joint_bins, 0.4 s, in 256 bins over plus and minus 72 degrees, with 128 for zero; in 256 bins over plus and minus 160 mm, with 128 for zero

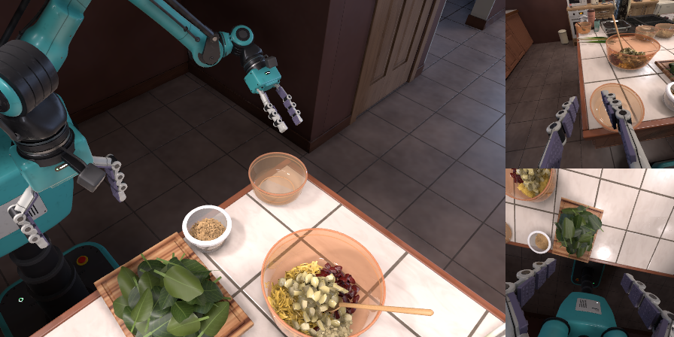R joints -27 26 90 0 90 27, 551 93 1285, 0 0 -100, 0 -100 0, 116. L joints 68 43 139 55 76 -72, 452 677 1091, 83 -8 -55, -1 -99 13, 46. Torso joints 278. Camera 1010 20 1802, -50 47 -72, 68 73 1

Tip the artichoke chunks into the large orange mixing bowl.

done
